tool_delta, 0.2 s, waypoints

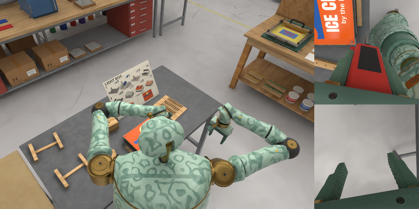R 375 995 698, -1 100 -1, -70 0 72, 66. L 54 1033 710, 0 100 0, 51 0 -86, 42. Base. Camera 1305, 4 73 68, 100 -5 0

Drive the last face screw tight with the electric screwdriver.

R500500500 L481485513500500500490 B500500500
